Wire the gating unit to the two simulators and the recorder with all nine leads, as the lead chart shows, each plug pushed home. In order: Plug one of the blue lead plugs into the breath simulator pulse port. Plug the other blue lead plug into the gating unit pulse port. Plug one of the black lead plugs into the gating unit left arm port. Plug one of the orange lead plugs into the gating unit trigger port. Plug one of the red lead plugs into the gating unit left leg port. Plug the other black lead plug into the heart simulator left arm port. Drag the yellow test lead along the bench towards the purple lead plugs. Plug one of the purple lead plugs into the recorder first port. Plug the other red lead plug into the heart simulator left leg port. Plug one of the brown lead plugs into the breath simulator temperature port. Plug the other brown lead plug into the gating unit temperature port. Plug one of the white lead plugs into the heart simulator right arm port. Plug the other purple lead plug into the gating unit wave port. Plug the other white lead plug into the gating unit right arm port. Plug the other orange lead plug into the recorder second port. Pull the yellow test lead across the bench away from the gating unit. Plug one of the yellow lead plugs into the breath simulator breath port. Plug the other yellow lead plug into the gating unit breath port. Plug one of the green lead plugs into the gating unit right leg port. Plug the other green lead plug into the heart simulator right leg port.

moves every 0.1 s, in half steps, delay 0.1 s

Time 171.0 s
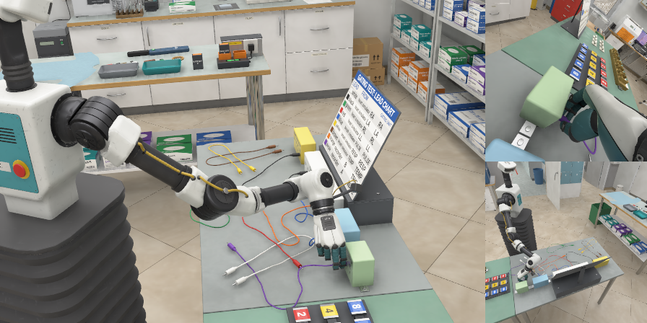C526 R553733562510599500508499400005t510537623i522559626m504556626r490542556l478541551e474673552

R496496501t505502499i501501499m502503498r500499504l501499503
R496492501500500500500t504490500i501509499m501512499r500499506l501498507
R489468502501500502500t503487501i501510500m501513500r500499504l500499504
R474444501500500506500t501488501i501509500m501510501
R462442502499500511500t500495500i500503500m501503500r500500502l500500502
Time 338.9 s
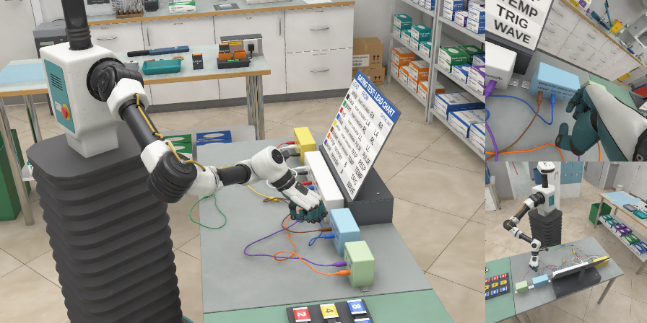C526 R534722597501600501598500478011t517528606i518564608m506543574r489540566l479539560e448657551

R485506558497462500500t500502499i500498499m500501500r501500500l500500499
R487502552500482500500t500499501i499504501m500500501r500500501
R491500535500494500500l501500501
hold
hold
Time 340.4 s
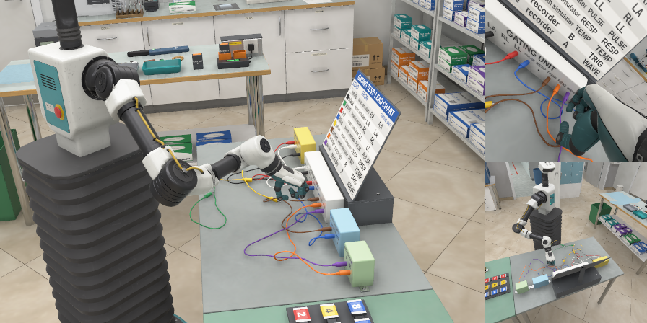C526 R523723638501600500598499518009t517530606i518564607m506543574r490541566l479539559e446668573

B487518542
R503500497 B493509523
hold
hold
hold
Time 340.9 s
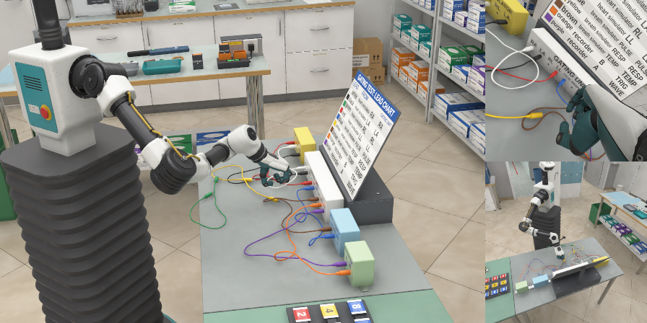C526 R516723653500600500596500528009t517530606i518564607m506543574r490541566l479539559e447667580

hold
hold
hold
hold
hold
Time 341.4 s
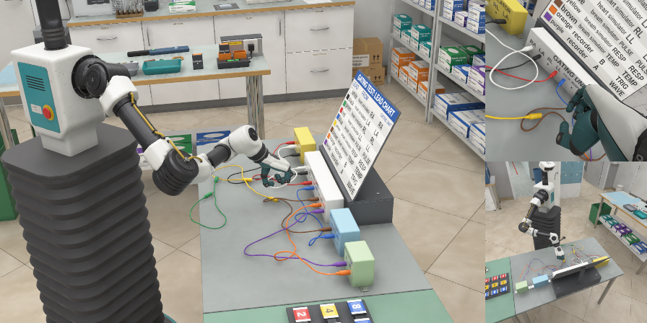C526 R516723654500600500596500528009t517530606i518564607m506543574r490541566l479539559e446667580

hold
hold
hold
R487498519500492500500
R475500535501482502500
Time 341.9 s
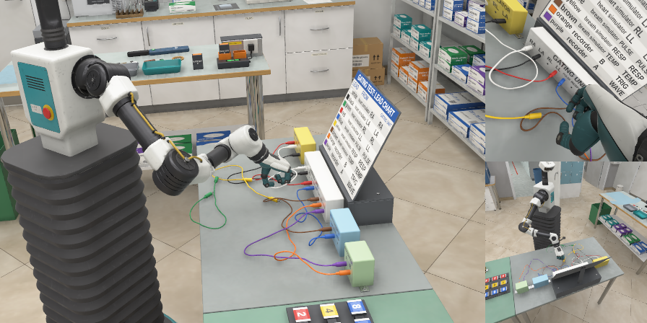C526 R517723654500600500596500528009t517530606i518564607m506543574r490541566l479539559e446668580

R465502549503468500500
R464504553504458502500
R464508553504454502500
R465512549504456502500
R473518539503466503500
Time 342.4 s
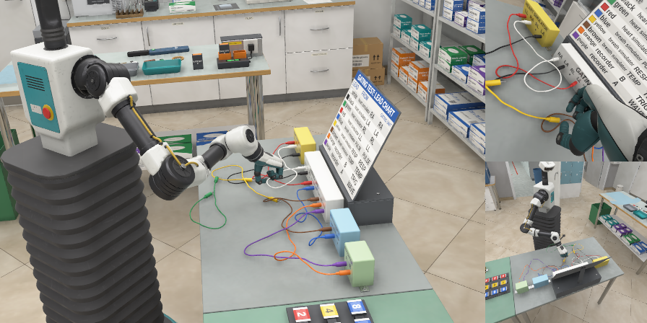C526 R508725665499600502583500556009t517530606i518564607m506543574r490541566l479539559e442674584

R481522530501478502500
R490514516501490502500
R495504507
hold
hold
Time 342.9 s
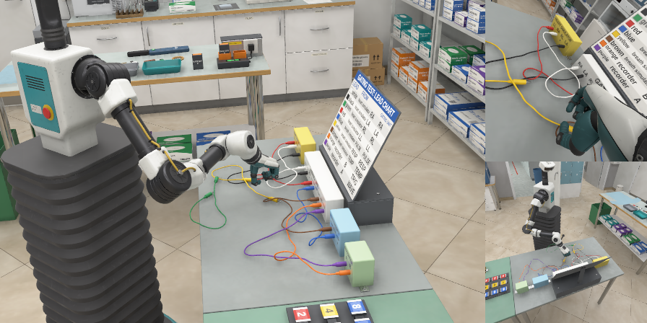C526 R505729670497600503574500567009t517530606i518564607m506543574r490541566l479539559e440678588

hold
R498498501
R498500501
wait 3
R491512514
R480528523
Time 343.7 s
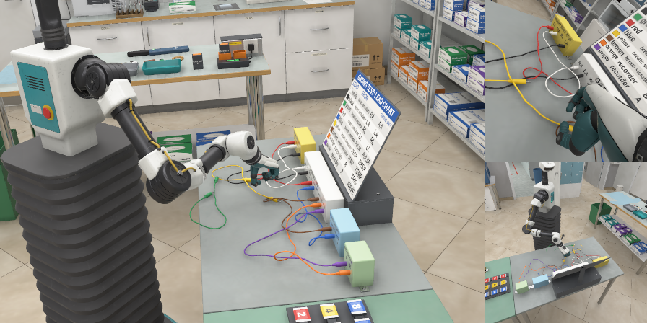C526 R505729670497600503574500567009t517530606i518564607m506543574r490541566l479539559e439680589

R478542524
R483546517
R492542509
R497536505
R498528501
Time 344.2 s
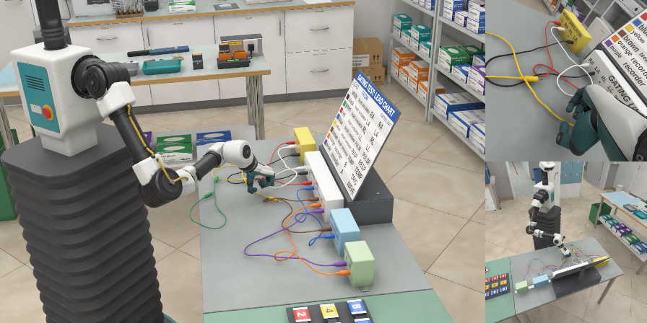C526 R502740674497600503574500567009t517530606i518564607m506543574r490541566l479539559e431688597

R498520501
R498510501
hold
hold
hold
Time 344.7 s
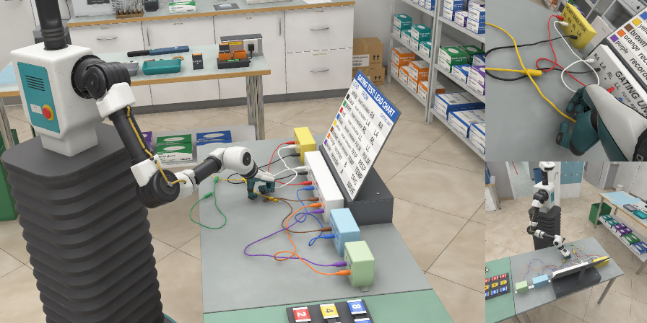C526 R502744674497600503574500567009t517530606i518564607m506543574r490541566l479539559e430689598

Rt500505500i500496501
hold
Ri500495500
Ri501494500
Rt500501500i501494500
Rt500497500i501495500
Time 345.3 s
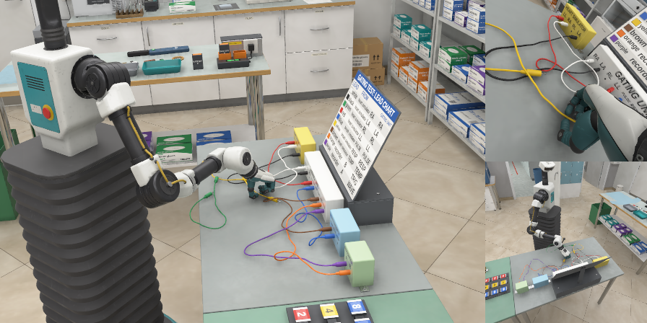C526 R502744674497600503574500567000t517535606i519556608m506543574r490541566l479539559e430689598

Ri500495499
Rt500501499i500498498m500500499r500500499
Rt501506498i501497498m500500497r500500497l500500498
R498498501t501508497i501495497m500500497
R498500501t500504501i500497501m500500501r500500501l500500501
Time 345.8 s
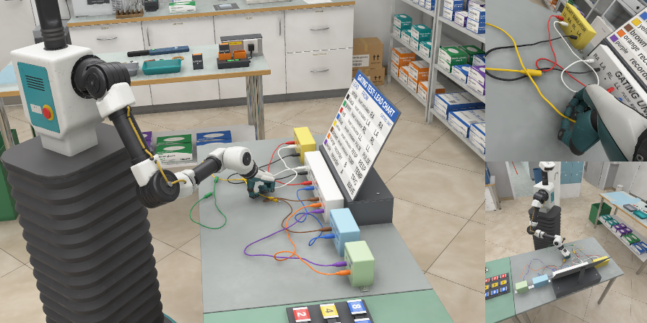C526 R502744674497600503574500567000t518537605i520551606m506543572r490540564l479539558e430689598

Rt500503501i500497501
R498500501t500501500i500499500
Rt501505497i501496497m500501499r500500498l500500498
Rt501508496i502493496m500500497r500500497
Rm500500497r500500497l501500497
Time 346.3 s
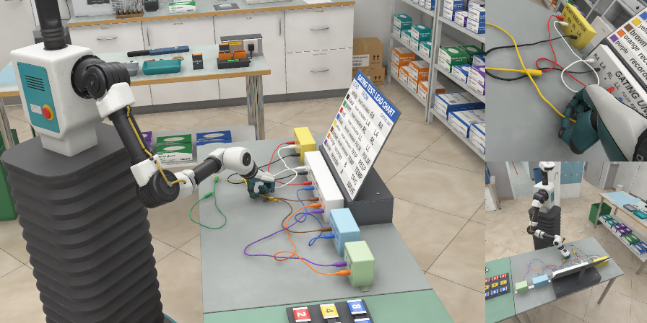C526 R502744674497600503574500567000t518538606i521550607m506544572r490540564l478539558e430689598

Rm500500497r500500497l501501498
Rt500507497m500500497r500500497l501501498
R498500501m500500497r500500497l500500498
Ri497496498m500500497r500500497l500500498
Rm500500497l500500498
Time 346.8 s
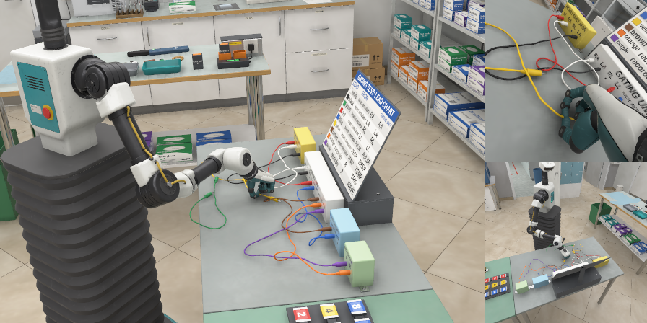C526 R502744674497600503574500567000t518540606i522549606m506544567r490540560l479540554e430689598

Ri499495497m500500497r500501497l500501498
Rm500500497l500501498
Rm500501498
Rr500501499l500501499
Rm500501499
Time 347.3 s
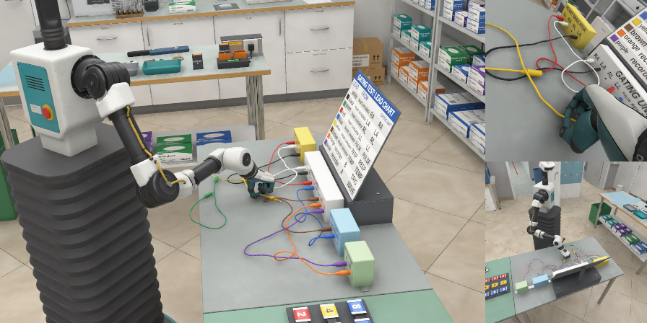C526 R501744674497600503574500567000t517540606i520549607m507545563r490542557l478542551e430689598

Rr500501499
R497498503r499501499
R485486513
R468472528
R450472531499492498500
R437482523499480498500
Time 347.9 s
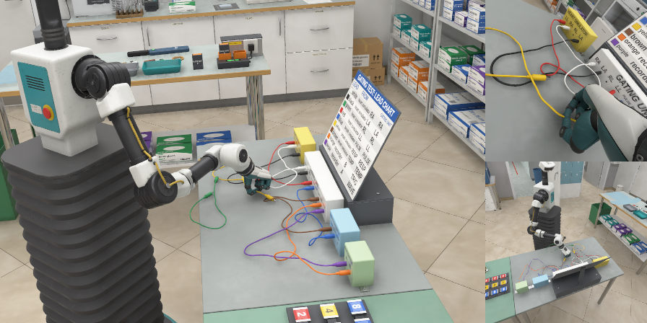C526 R496741678498600503573500568000t517540606i520549607m507545563r489543556l478542551e426691600

R431494494500462500500
R436500463500448500500
R448508437500440500500
R458510428500442503500
R469510434500452503500
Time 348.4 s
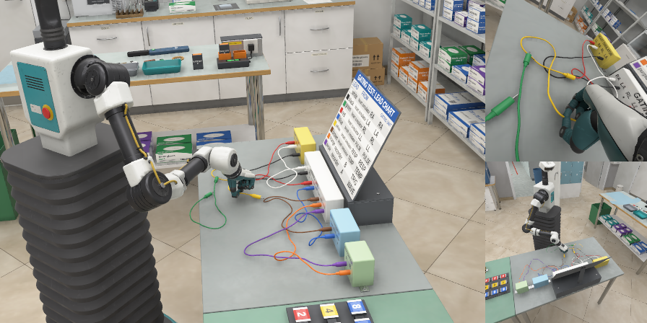C526 R482742668497600501539500592000t517540606i520549607m507545563r489543556l478542551e429680581

R478506450501464502500
R486502472501478502500
hold
hold
hold
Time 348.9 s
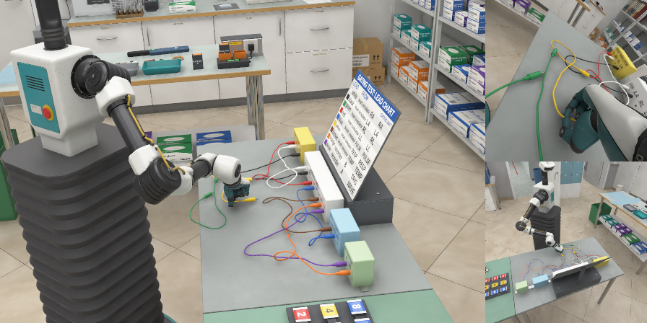C526 R479743661496600501523500597000t517540606i520549607m507545563r489543556l478542551e436669573

hold
hold
Ri501495497
Rt500497502i499506501m500499503r500499502l501499502
Rt499485504i497522504m500499507r501498507l501497504
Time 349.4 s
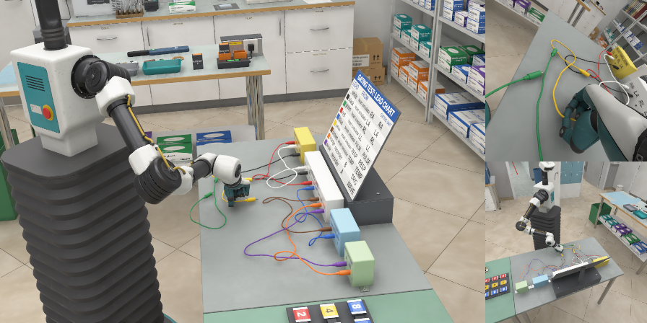C526 R479743661496600501523500597000t517539606i519550607m507545563r490542556l478542552e436669573

Rt498476504i496526504m500498508r500499505l501498507
Rt499480502i497523501m500500508r500499503
Rt499487501r500500502l500500504
Rt500495499r500500502
Ri500501500r500500502
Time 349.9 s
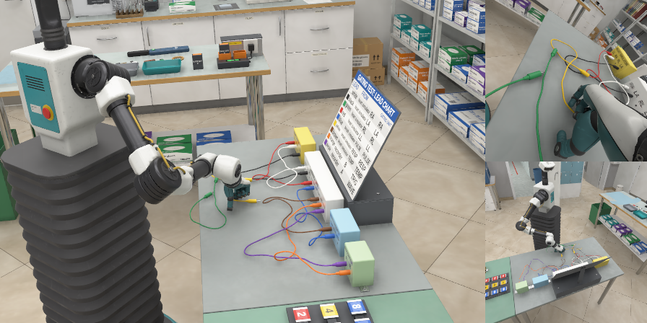C526 R479743661496600501523500597033t515514610i515581610m507544574r490541563l478539559e436669573

Rr500500502
Rr500500502
hold
R497496503
R498494501
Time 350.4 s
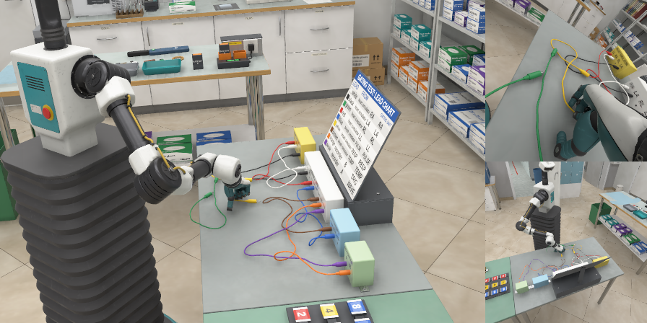C526 R479743661496600501523500597034t515513609i515581610m507544574r490540566l478539560e436669573

R500490503
R500488503
R500488503
R498488501
R500488503
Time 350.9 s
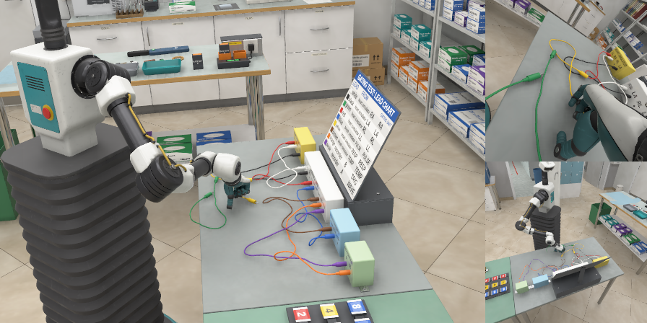C526 R479741661496600501523500597034t515513609i515581610m507544574r490541566l478539560e438667572

R500490503
R498490501
R497490503
R497488503
R500482503
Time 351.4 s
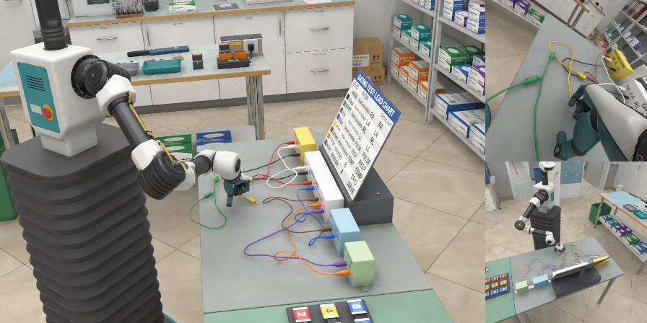C526 R479739661496600501523500597034t515513609i515581610m507544574r490541566l478539560e439664571

R501468502
R500460503
R498466501
R497474503
R500476503499500498500
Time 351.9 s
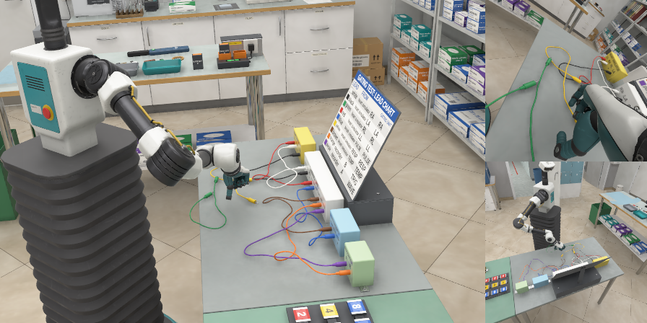C526 R479732661496600501523500597034t515513609i515581610m507544574r490541566l478539560e448652569

R500476503
R506478500499502498500
R513478499500504497500
R501480504500500500500e571398536
R485488507500496503500e553426533
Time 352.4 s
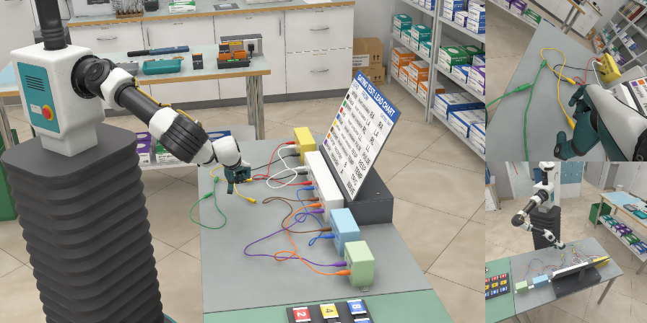C526 R481726661498600501524500597034t515513609i515581610m507544574r490541566l478539560e460634572

hold
hold
hold
hold
hold
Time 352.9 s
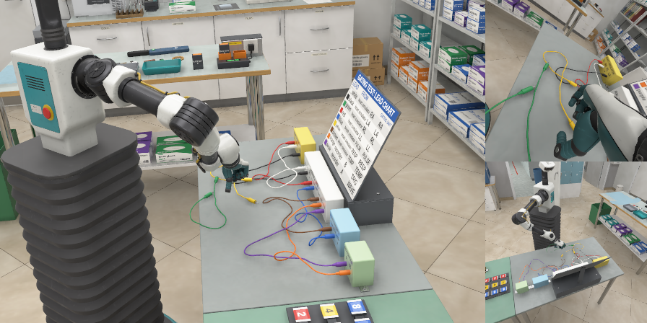C526 R479726661497600501523500597034t515513609i515581610m507544574r490541566l478539560e463630575

Rt500500501i500501502m500500501
Rt501496506i501506508m499500510
Rt502489512i503515513m498511532
Rt498481512i505518511m499541546
Rt498481507i507514505m500554536
Rt500488502m502547516
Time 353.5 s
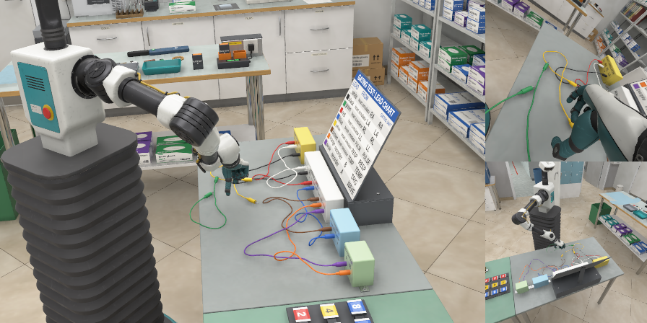C526 R479726661497600501523500597072t515497623i519600624m505569618r490541566l478539560e463630574

Rt501495500i503504499m501526502
Rt500497500i501502500
hold
hold
R470498505t500512501i500485501m500488500
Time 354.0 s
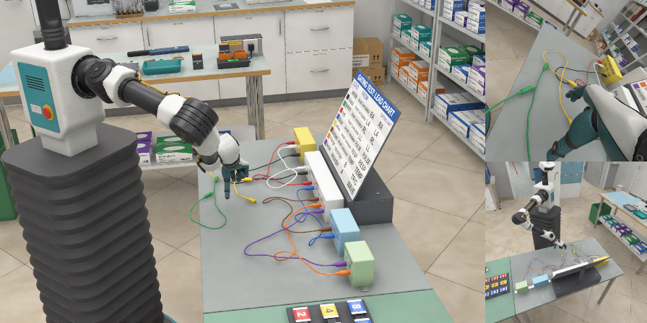C526 R479726661497600501523500597096t515487623i523606624m506606625r490541566l478539560e463630574

R443496505t500515502i500486501e456548464
R424496508t500513501i500489500m500488500e414594447
R421496510i500489500m500488500e390618450
R420498511t500504499i500488500m500488500e382620468
R453498517500504500500t500511500i500489500m500488500
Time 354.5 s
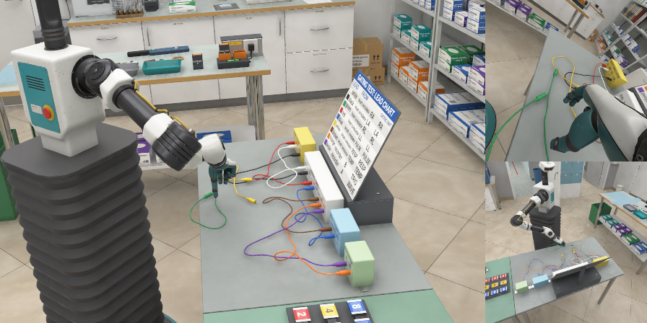C526 R464726662497600501523500597068t515504624i523585626m506587625r490541566l478539560e442652565

R511496525500510500500t500512500i500489500m500488500
R568498526498524501500t500510500i500489500m500488500
R603498521499540498500t500510500i500494500m500495500
R604496507499552498500t500510500i500497500m501495500
R577494488499560496500t500502499i500497499
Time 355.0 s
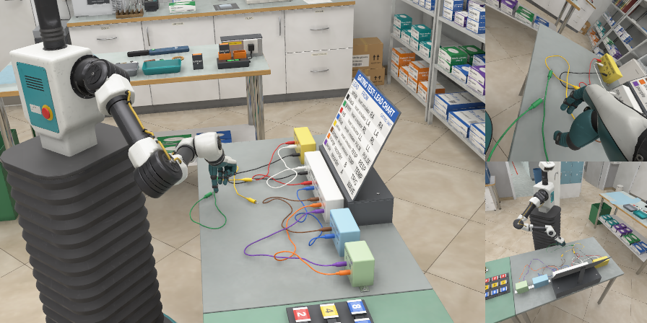C526 R475725667497600501542500591036t515520625i523570626m506572625r490541566l479539560e439664570

R549492484497564497500t500503500i500499500
R529494496496566495500t500504499i500498499m500499499
R522494510497558497500t500503500i500501500m499500500
R520496517497544497500
R517496514497528497500
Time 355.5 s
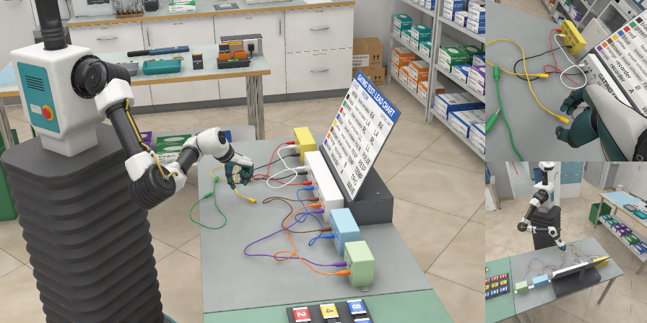C526 R486724665499600500581501559028t515525624i523568625m506569625r490541566l479539560e427681582

R511498509
hold
hold
hold
hold
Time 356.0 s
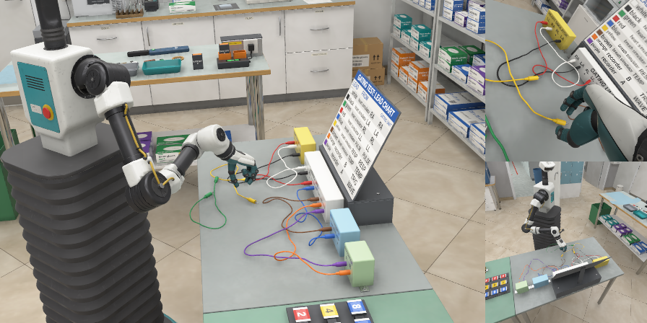C526 R488724667500600500586500551029t515525624i523569625m506569625r490541566l479539560e425684585

hold
R498498504
R498498504
hold
hold
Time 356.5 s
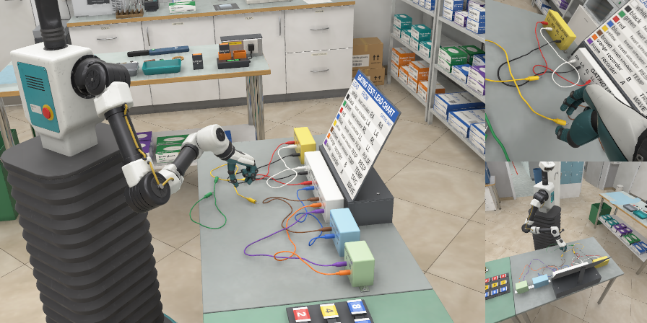C526 R488724667500600500586500551029t515525624i523569625m506569625r490541566l479539560e425685586

B501503497
B504511487
B509522474
B514533460
B518543449
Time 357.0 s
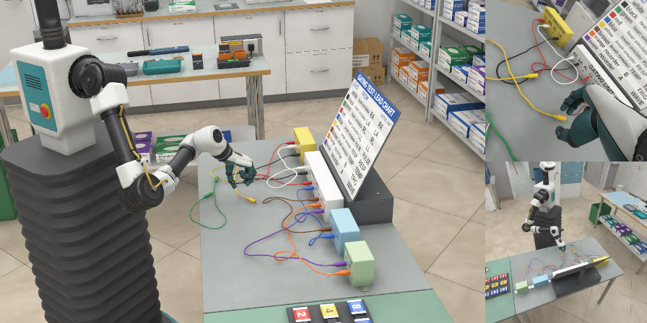C526 R484724665500600500589500545029t515525624i523569625m506569625r490541566l479539560e414686590

B521550441
B524556434
B526558429
B526558429
B525556432
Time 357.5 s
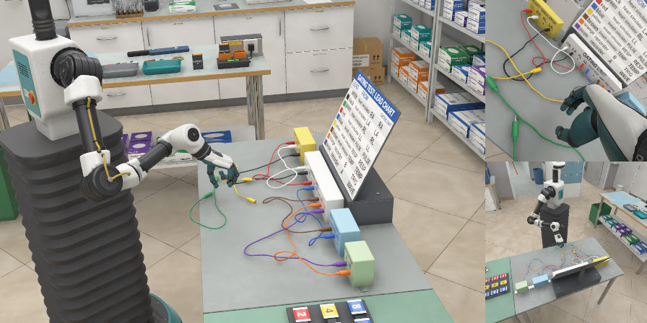C526 R468724664500600500598500521029t515525624i523569625m506569625r490541566l479539560e384685608

B523552438
B520545445
B515537456
B510526468
B506514483
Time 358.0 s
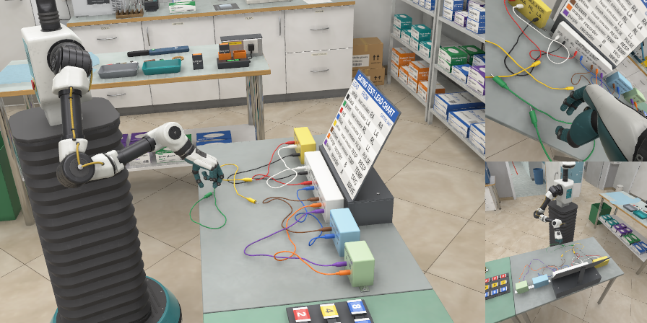C526 R458724666500600499600500503029t515525624i523569625m506569625r490541566l479539560e364684625

hold
hold
hold
hold
hold
